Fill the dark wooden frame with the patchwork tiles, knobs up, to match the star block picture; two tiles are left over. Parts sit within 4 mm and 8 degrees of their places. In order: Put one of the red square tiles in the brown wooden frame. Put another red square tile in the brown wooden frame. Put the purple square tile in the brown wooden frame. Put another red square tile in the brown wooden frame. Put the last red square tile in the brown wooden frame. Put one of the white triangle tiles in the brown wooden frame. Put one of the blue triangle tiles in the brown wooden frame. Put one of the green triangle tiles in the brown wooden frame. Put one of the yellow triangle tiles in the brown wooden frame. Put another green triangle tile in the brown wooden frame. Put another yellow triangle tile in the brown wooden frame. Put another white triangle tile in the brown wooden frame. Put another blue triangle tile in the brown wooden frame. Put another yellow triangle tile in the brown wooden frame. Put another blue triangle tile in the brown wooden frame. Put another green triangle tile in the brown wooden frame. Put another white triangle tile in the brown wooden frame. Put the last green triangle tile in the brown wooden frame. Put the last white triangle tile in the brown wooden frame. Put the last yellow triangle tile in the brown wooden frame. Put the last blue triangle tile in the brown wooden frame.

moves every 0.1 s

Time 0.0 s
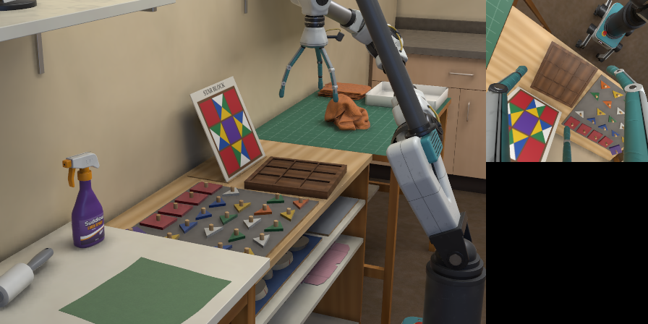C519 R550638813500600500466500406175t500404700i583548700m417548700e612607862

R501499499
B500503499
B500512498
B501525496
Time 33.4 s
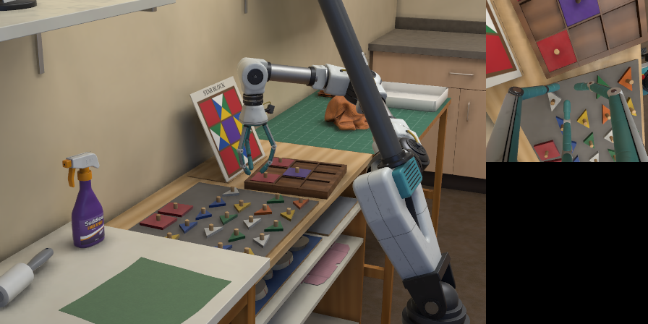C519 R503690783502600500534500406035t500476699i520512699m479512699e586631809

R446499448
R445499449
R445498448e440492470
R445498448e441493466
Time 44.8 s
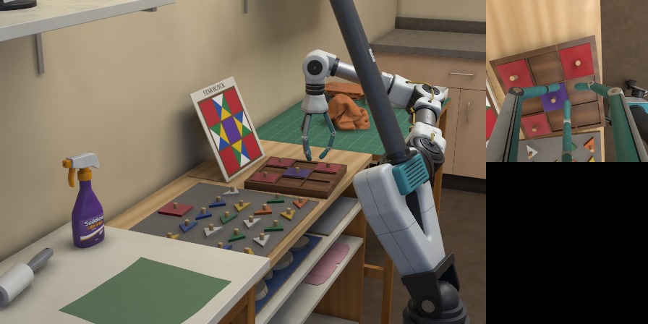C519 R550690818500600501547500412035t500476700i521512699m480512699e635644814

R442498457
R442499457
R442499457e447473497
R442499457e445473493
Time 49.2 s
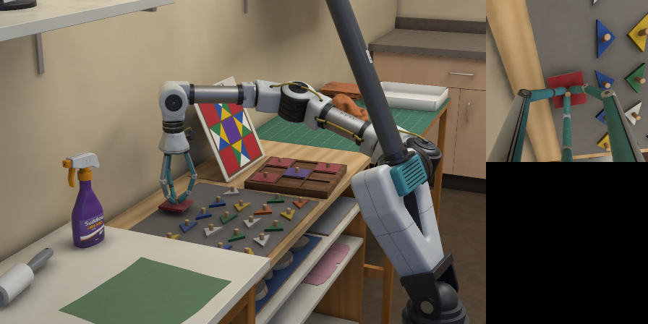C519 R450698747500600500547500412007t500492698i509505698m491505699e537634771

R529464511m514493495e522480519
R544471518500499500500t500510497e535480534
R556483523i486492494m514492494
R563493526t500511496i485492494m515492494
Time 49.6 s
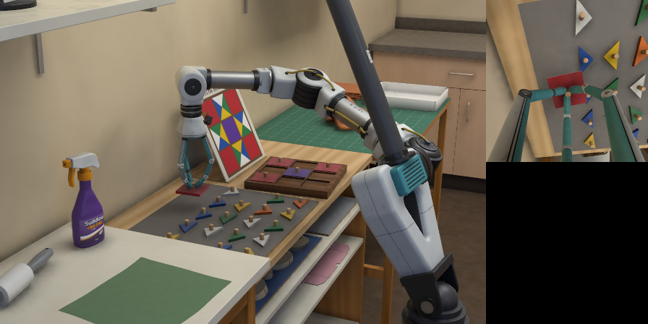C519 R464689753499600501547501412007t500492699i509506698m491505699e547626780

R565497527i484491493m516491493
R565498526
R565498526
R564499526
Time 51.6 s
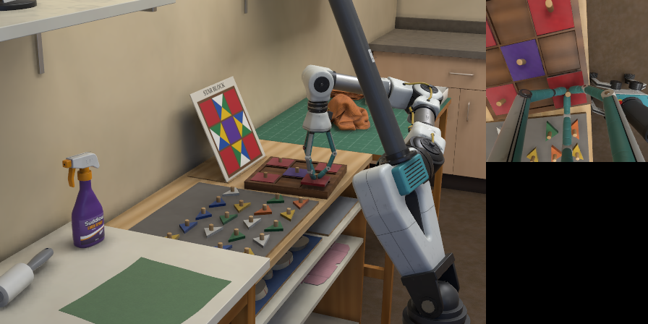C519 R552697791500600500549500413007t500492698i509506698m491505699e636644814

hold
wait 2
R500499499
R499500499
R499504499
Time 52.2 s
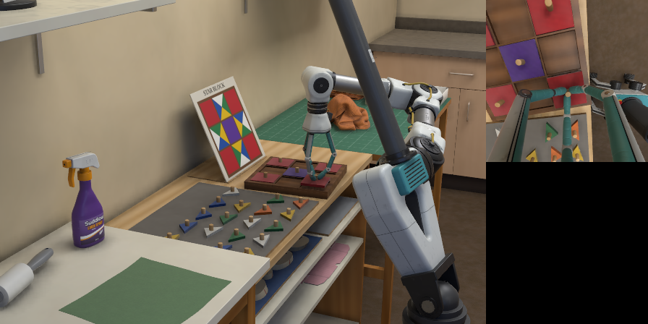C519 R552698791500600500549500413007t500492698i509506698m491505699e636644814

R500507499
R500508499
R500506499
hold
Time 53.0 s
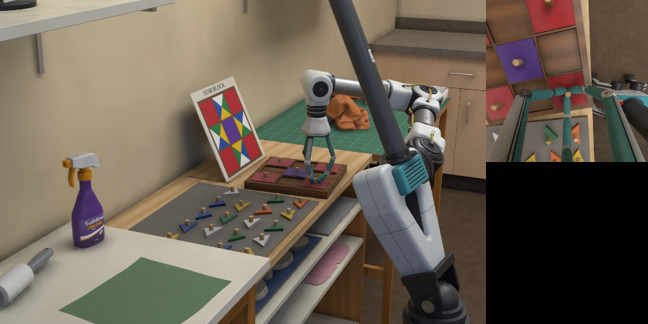C519 R552700791500600500549500413006t500492698i509506698m491505699e636645814

hold
R499499499
R500501499
R500502499
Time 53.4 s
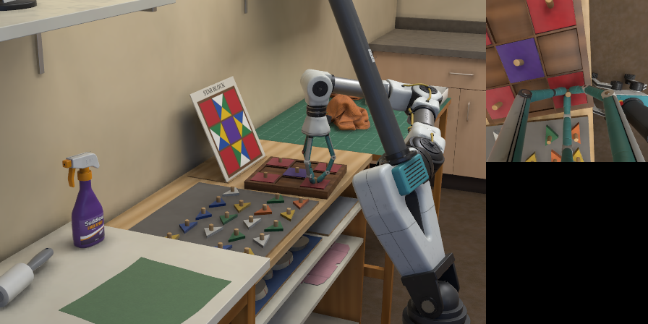C519 R552700792500600500549500413007t500493698i509506698m491506699e636645814

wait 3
Rt500505499i491496497m509496497
Rt500499500i500500501m500500501
R500499499i501500500m499500500
Rt500498500i501501500m499501500
Rt500498499i501501499m498501499
R500497498t500497500i502501500m498501500
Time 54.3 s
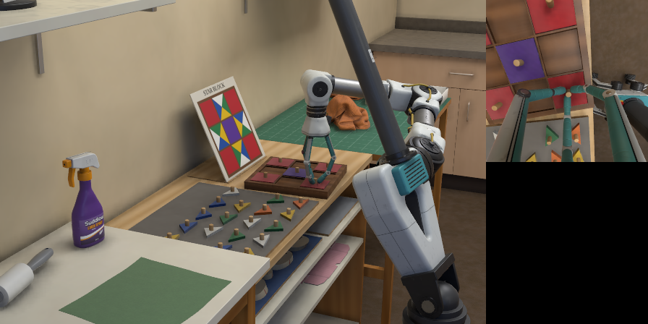C519 R552701792500600500549500413012t500490698i512508699m489507699e636645814

R500489498t500490500i508504500m491505500
R498480498t500487501i510505500m490505500
R486473496i507503500m492504500
R471471494t500495501i503501501e468478500
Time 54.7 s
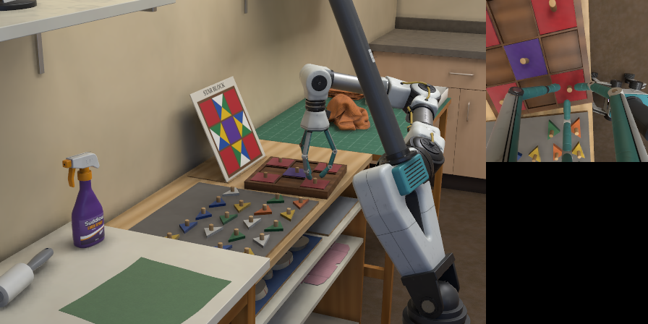C519 R550695791500600500549500413034t500477699i521512699m480512699e634644814

R455477491t500498501m499500501e455474501
R446485490
R442493489
R440497488
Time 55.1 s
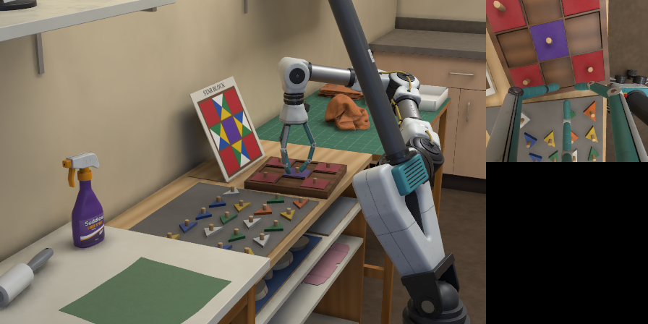C519 R533690788501600500549499413036t500476700i521512700m479512700e618635814

R440498488
R440498488
R439499489e444491489
R439500489e445491486
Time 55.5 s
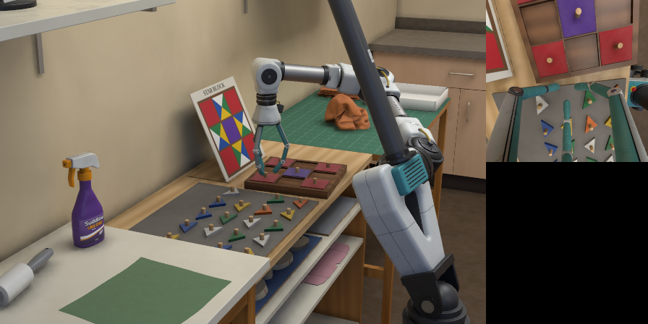C519 R513690785501600500549499413036t500476700i521512700m479512700e599631811

R440502488
R442506488
R451512490
R462518492
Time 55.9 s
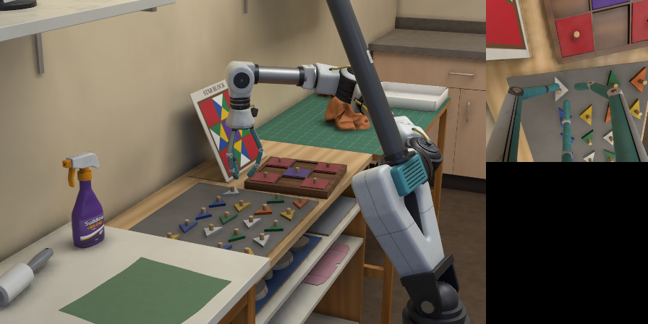C519 R494693782501600500549499413036t500476700i521512700m479512700e581629806

R477519495
R489516497
hold
R500503499
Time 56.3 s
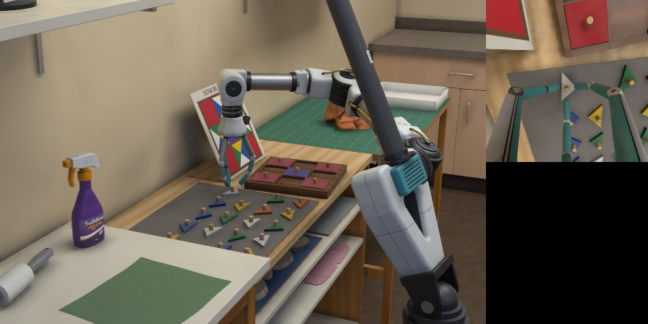C519 R490698781500600500549500413036t500476700i521512700m479512700e576631804

hold
hold
hold
R500505499t500506500i495497500m505497500
R500511499t500512500i490494500m510494500
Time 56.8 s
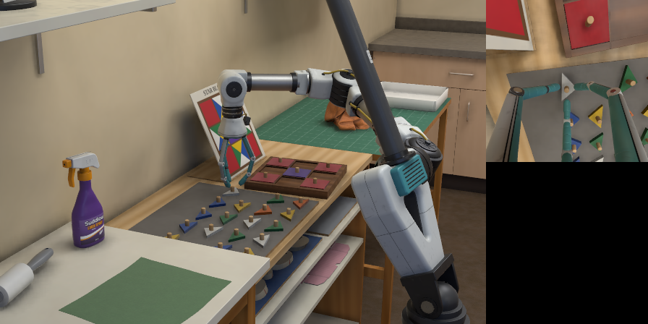C519 R490699781500600500549500413030t500479700i518511700m481511700e576632805

R500514499t500513500i489494500m511494500
R500512498t500503499i496498499m503498499
R500507498t500507498i491495497m509495497
Rt500501500i499499500m501500500
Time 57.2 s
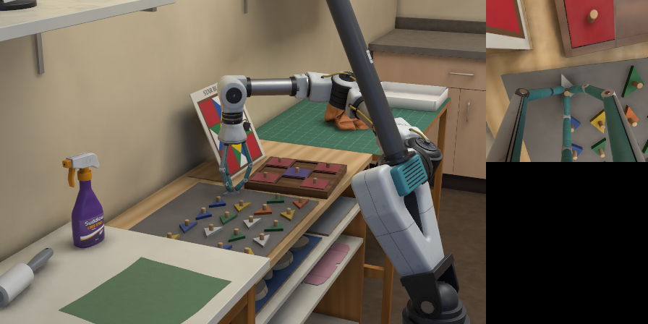C519 R490703781500600500549500413009t500489699i509505698m490505698e576634805

Rt500507499i493496498m507496498
Rt500510496i488493495m512493495
Rt500514495i483490493m517490493
Ri484490493
Rt500512496
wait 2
R500489499
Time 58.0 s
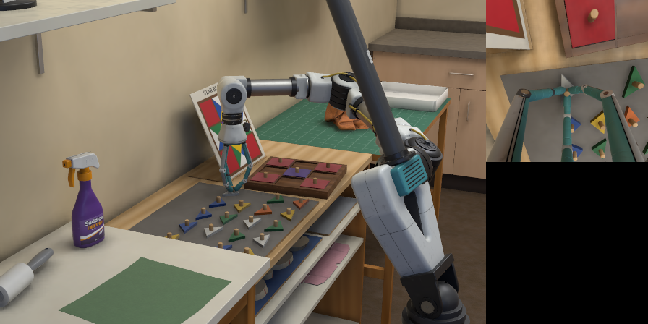C519 R490703781500600500549500413007t500490699i508505699m492505698e576634805

R501479500
R505466507
R512460517
R520466532500498500500e522492506
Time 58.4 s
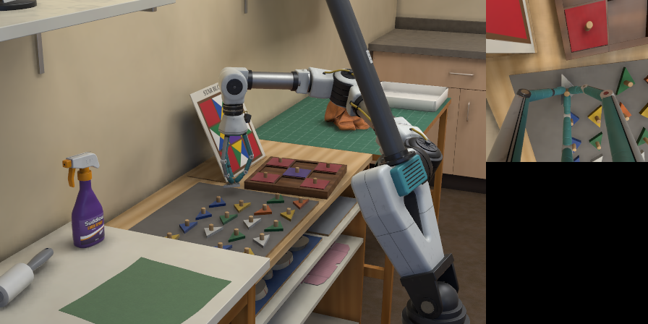C519 R491695783500600500549500413007t500490699i508505699m492505699e577631805

R527477543500496500500e531496510
R532489550500492500500
R534495553501490500500
R534498554501488500500
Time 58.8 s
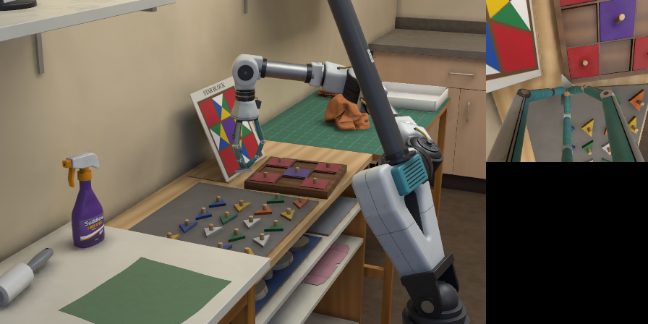C519 R500690799500600500555500417007t500490699i508505699m492505699e588630809

R534499554501488500500
R534500554501489499500
R533504552500491499500
R527512542
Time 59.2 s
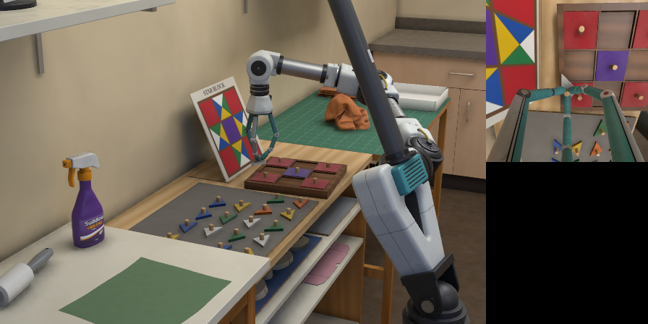C519 R510690815500600500564500423007t500490699i508505699m492505699e599634812

R519519529
R511520515501499500500
R504516506e504506502
R501509501
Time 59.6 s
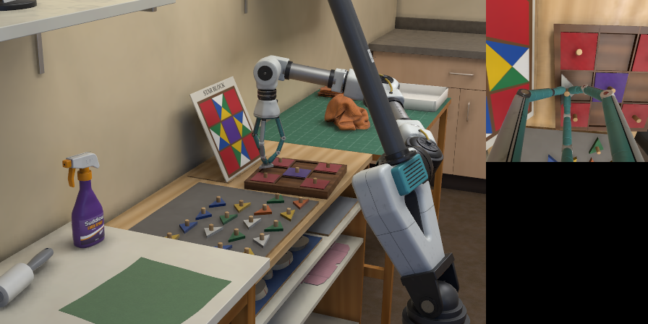C519 R516696825500600500567500426007t500490699i508505699m492505699e604638814

hold
hold
Ri484491493m515489493
hold
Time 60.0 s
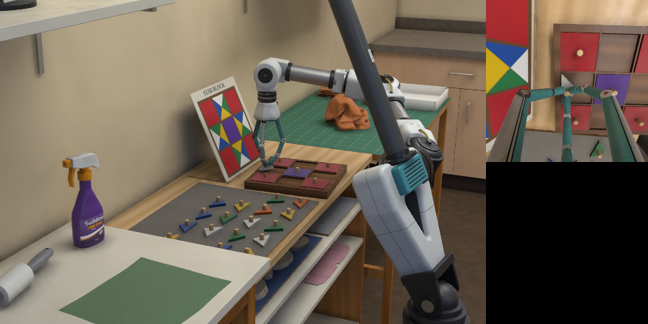C519 R516698825500600500567500426007t500490699i508505699m492505699e604637814

R501498498
hold
R500498499500499500500
R500501499
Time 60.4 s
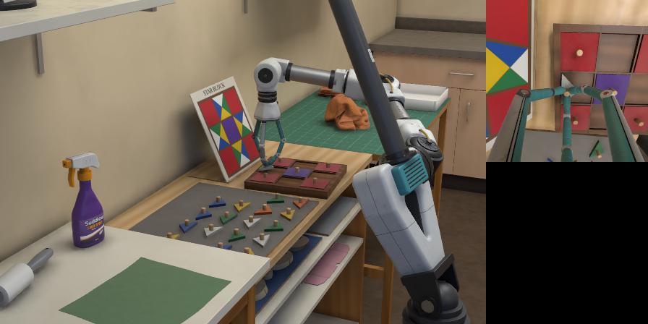C519 R516698825500600500567500426007t500490699i508505698m491505699e604637814

R500505499
R499507499
R498505499
R498503499
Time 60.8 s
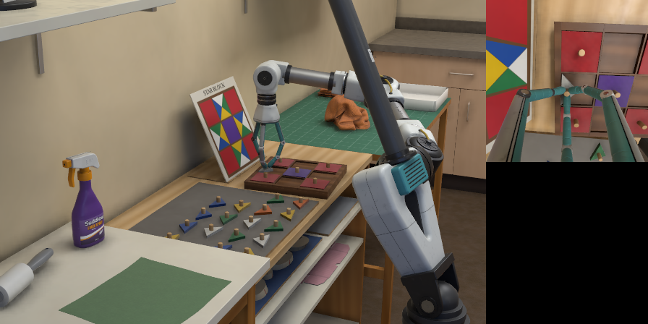C519 R515700825500600500568500426007t500490699i508505699m491505699e604638814

R499502499
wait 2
Rt500509497i488493495m512493495
Rt500503499i496498499m504497499
Rt500499500i501500500m499500500
R500499499t500499500i501501500m499500500
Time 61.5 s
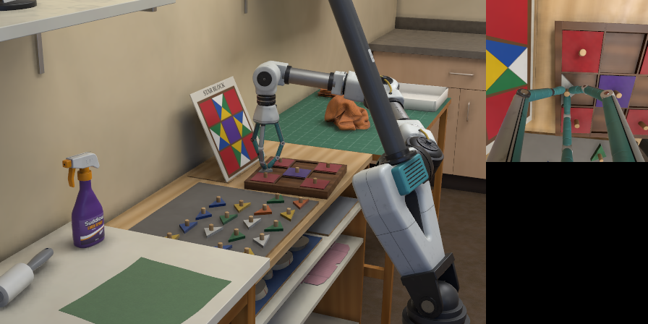C519 R515700825500600500568500426009t500489699i509506699m490506699e604638814

Rt500498500i502501500m498501500
R500497499t500498500i502501500m498501500
R500489499t500494500i505503500m495503500
R499480496t500489500i510505500m490506500
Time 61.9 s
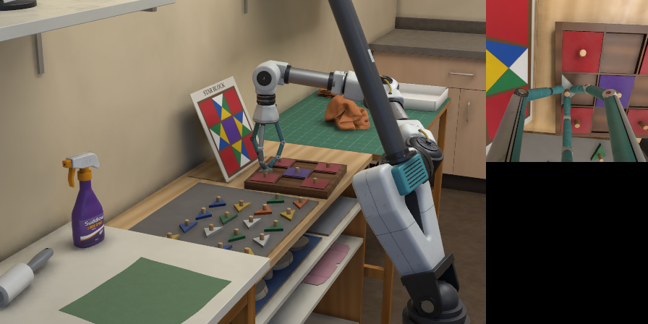C519 R515699825500600500568500426018t500484699i513508699m486508699e604638814

R494472485500498500500
R487470471500497500500t500494501
R478476454500494500500i503501501
R472485442500493500500e470490492
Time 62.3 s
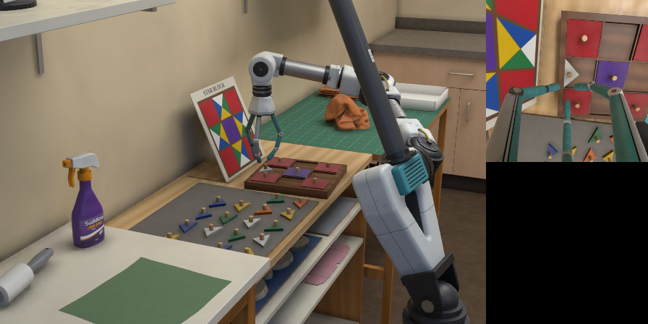C519 R512691818500600500570500428035t500476700i520512699m479512699e600635813

R468493435500492500500e466490490
R467497433500492500500
R467498432500491500500
R468498432499491500500
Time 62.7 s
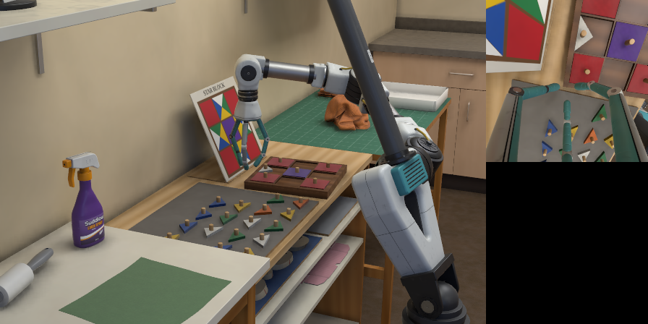C519 R500690794500600501577500436036t500476700i521512700m479512699e588631809

R468499432499491500500
R467499432499491500500e458494480
R467499432500491500500
R468499432500491500500
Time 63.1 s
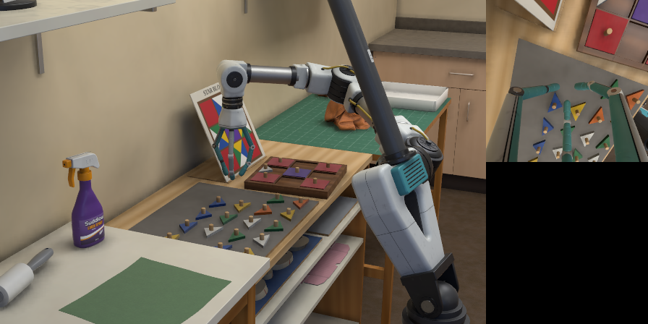C519 R489690773501600500583500445036t500476700i521512700m479512699e574628802

R468499432500491501500
R467499432500492501500
R467498432500491501500
R467499432500491500500
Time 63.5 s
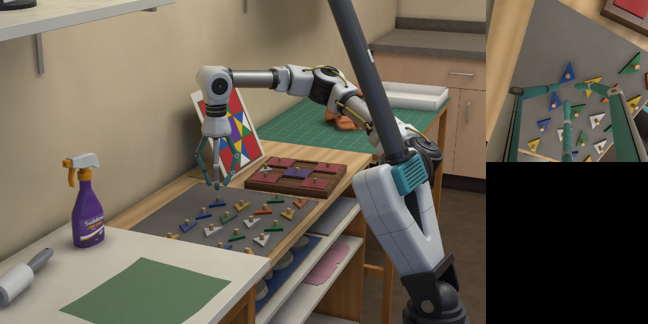C519 R478690751500600501588500453036t500476700i521512700m479512699e559626792

R468500432499491500500e455499458
R468500432499491501500
R468501433500492501500
R469505435500491501500
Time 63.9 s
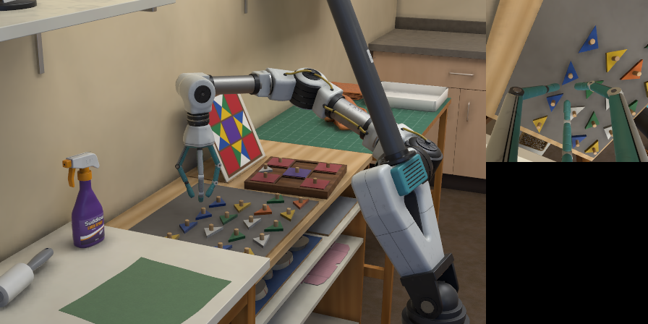C519 R467690729501600500593500462036t500476700i521512700m479512699e545626777

R474513446500491501500
R481519460500491501500
R490520477500493501500
R496516489500494501500
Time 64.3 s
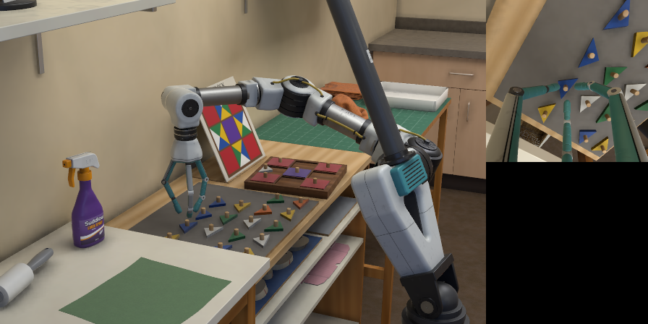C519 R461695717500600500596500470036t500476700i521512700m479512699e535629766

R499509495
hold
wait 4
R501500499
hold
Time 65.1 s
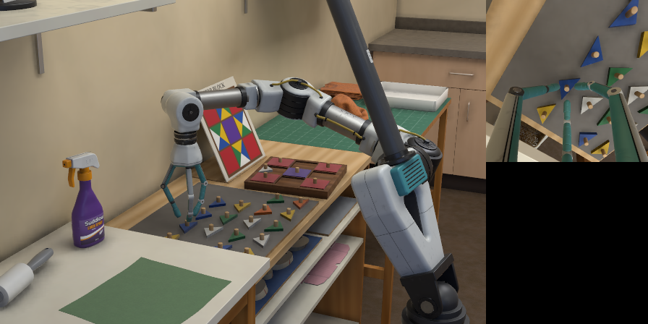C519 R461698716500600500596500473036t500476700i521512700m479512699e535630766

hold
hold
R499506500500500499500t500504500i497499500m501499501
R499511500t500509500i492496500m506496501
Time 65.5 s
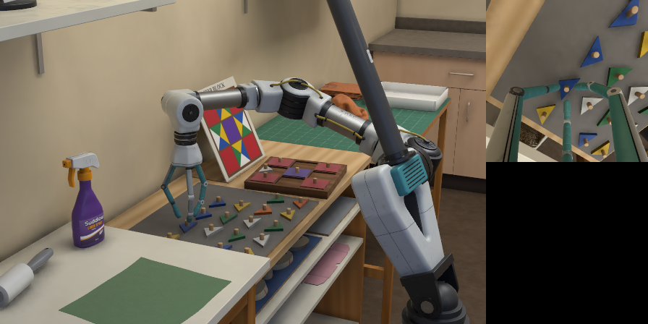C519 R461698716500600500596500473035t500477700i521512700m479512699e535630766

R499515500t500513500i489494500m510494501
R499512499t500506500i490494500m511494500
R500507499t500506500i495497500m506497500
Rt500503499i497498499m503498499
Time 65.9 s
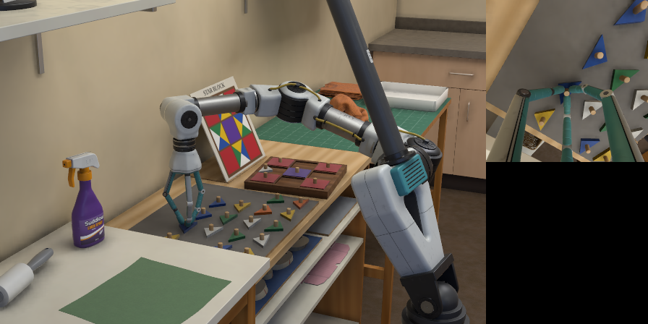C519 R460703716500600500596500473011t500488700i510506700m490506700e534633766

Rt500508497i492496496m507496496
Rt500512496i486492494m514492494
Rt500513495i485491493m515491493
Ri484490493m516490493
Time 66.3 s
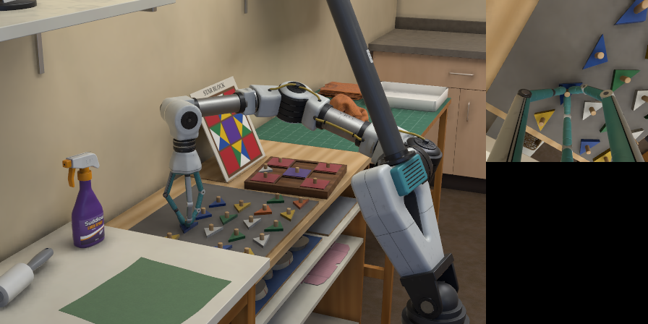C519 R460703716500600500596500473007t500491699i508505699m491506699e534633766

Rm517490493
Rt500512496
hold
hold
R500489499
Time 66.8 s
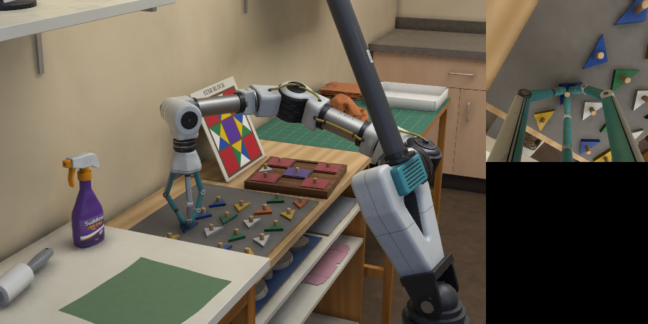C519 R460703716500600500596500473007t500491699i508505699m491506699e534633766

R501479500
R505466507
R512461517500501500500
R521467534500505500500
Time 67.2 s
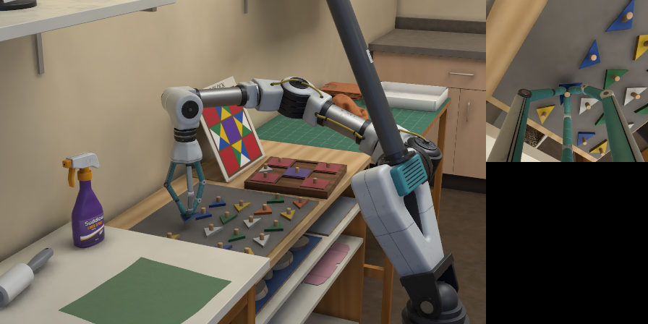C519 R461697717500600500596500473007t500491699i508505699m491506699e536629767

R530478549500511500500
R535489558500519500500e539493547
R537495562500526499500
R538497562500530499500
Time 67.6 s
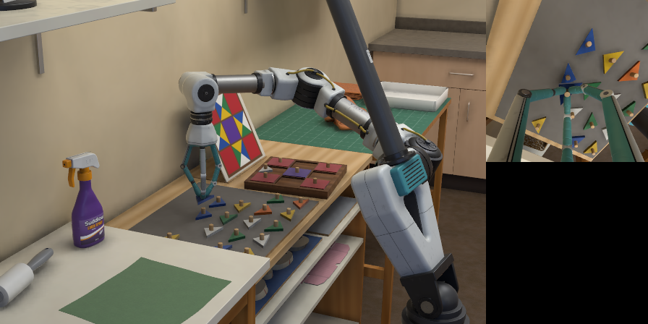C519 R472690736500600500590500457007t500491699i508505699m491506699e548625781

R538498562500531499500
R538499563500531499500
R538499563500532499500i483491493m517491493
R538499562500532499500e549502532
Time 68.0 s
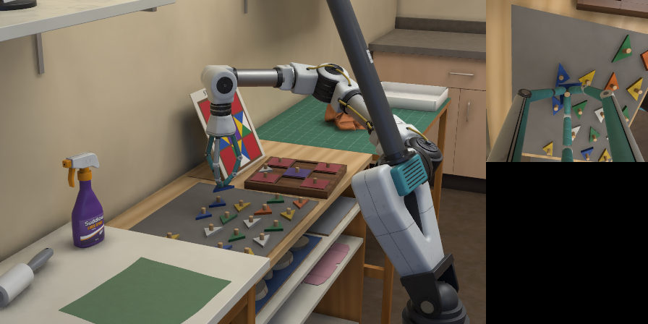C519 R484689757500600499569499428007t500491699i508505699m491506699e564626795

R537499562501532499500
R537499562501531499500
R537499562501531499500
R538499562500531500500
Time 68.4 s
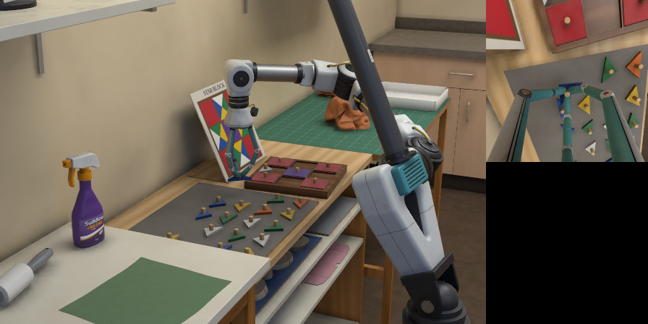C519 R496689778500600499539499408007t500491699i508505699m491506699e581626804

R538498562500531500500
R538498562501531500500
R538499562501531499500e541508513
R537501562501527499500e538508510
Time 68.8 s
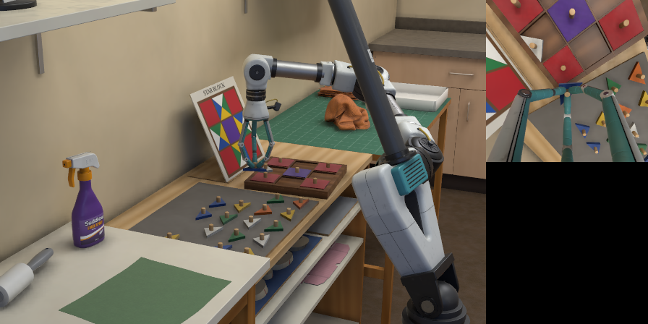C519 R508689798500600499505499400007t500491699i508505699m491506699e596629810

R536504560500522499500e535509509
R529512547500514500500e527512508
R521519532e519516507
R511521516e510513505
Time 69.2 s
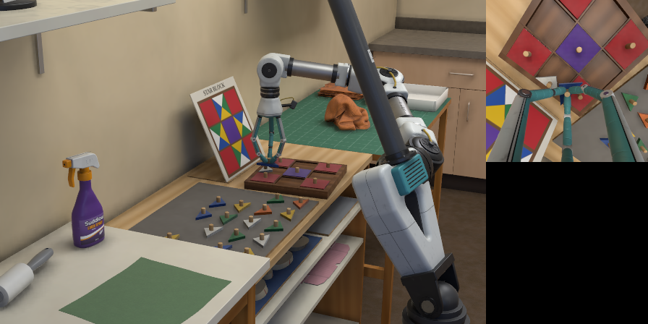C519 R518692815500600499485499401007t500491699i508505699m491506699e607632813

R505517507e504509503
Re499506502
hold
R500500498
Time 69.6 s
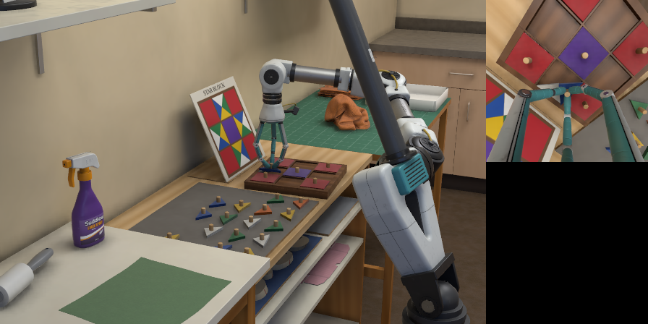C519 R520697818500600499484499401007t500491699i508505699m491506699e609635814

hold
R500498498
hold
hold
R500499498501499500500
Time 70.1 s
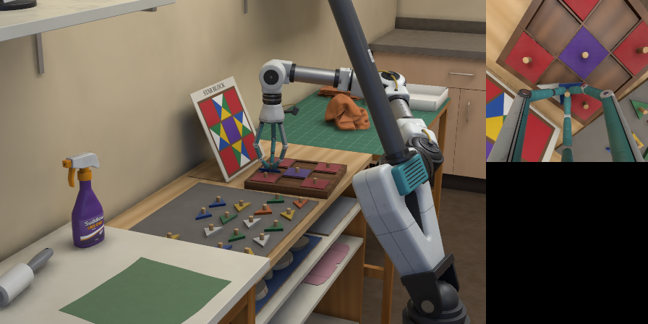C519 R520698818500600499485499401007t500491699i508505699m491506699e609635814

R500500498501498500500
R500503498
R500506498
R500507498
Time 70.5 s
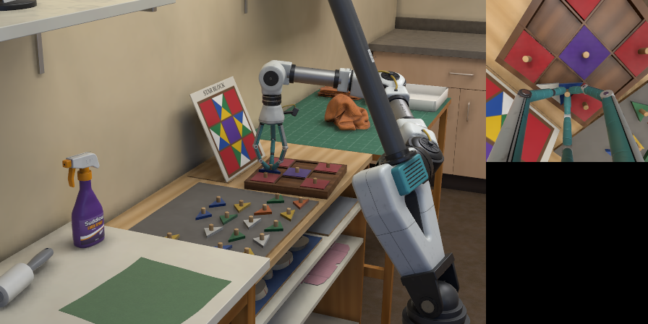C519 R519698818500600500486500401007t500491699i508505699m491506699e609635814

R499504497
R499502497i483492493m518492493
hold
R500500498
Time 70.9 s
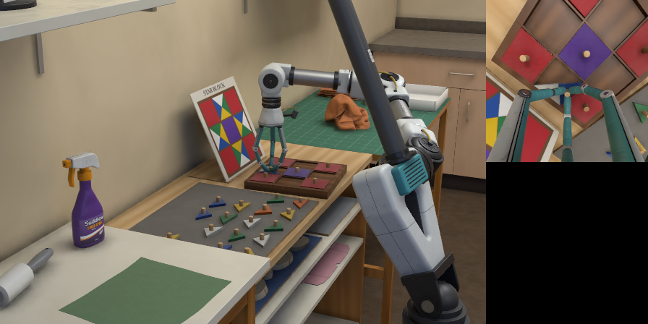C519 R519700817500600500486500401007t500491699i508506699m491506699e608636814

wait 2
Rt500506498i491496497m509496497
Rt500501500i500500501m500500501
Rt500499500i501501500m499501500
Rt500499500i501501500m499501500
Rt500498499i502501499m498501499
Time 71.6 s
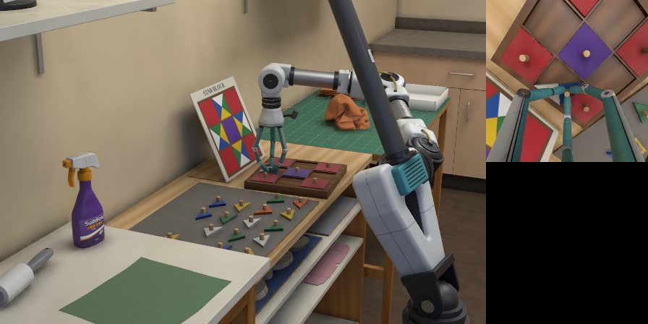C519 R519700817500600500486500401011t500489699i510507699m490507699e608636814

R500497499t500498500i502502500m498502500
R500489499t500490500i509505500m491505500
R500480496t500488501i511506501m489506501
R501472484i509504500m492504500
R501471468501499500500m497501500
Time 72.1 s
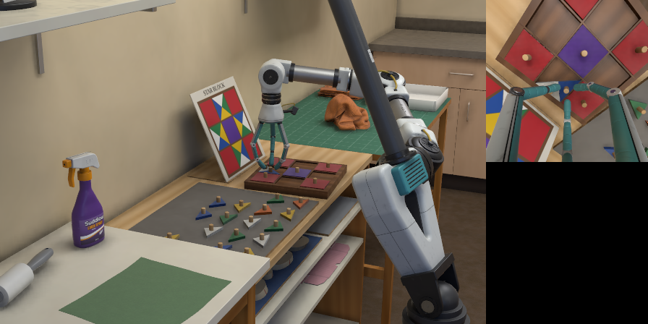C519 R519696816500600500486500401034t500477699i520512699m480513699e608634814

R501477451i501500500
R501485440500498500500
R501493433500498499500e491489495
R501497432500497499500
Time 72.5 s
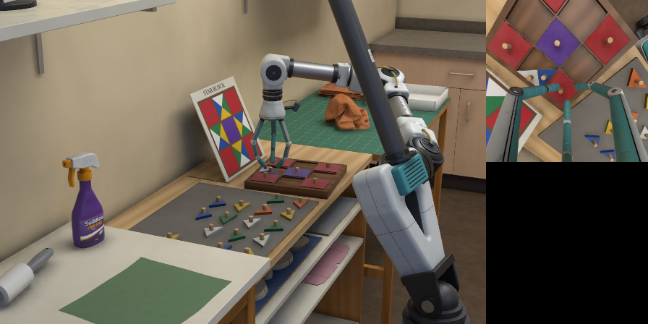C519 R519690799500600501488501401036t500476700i521512699m479512699e607631812

R501498431500497500500
R502499431499497500500
R502499431
R501498431499498500500e478488492
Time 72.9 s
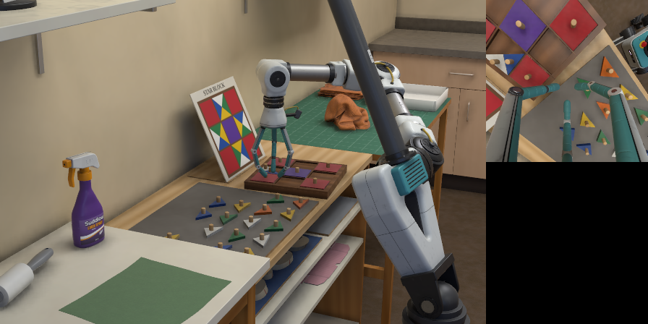C519 R520690777500600501491501400036t500476700i521512699m479512699e601627810

R501499431499498500500e474486489
R501498431499497500500
R502499431
R501499431499497500500
